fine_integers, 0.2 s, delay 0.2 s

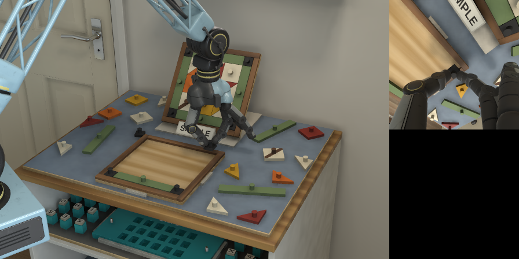R 706 64 83, 2 0 -100, 97 -26 1, 10, tips 0 -18 176, 30 109 169, 0 15 178, -30 108 169. Base. Camera -130 -1101 864, 49 73 -47, 82 -57 -2
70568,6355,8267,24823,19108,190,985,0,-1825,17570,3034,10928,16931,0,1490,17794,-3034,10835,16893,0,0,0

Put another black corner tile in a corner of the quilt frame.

70526,6336,7766,24826,19129,163,0,0,-1461,17435,3034,11568,16438,0,1048,17643,-3034,10851,16882,0,0,1
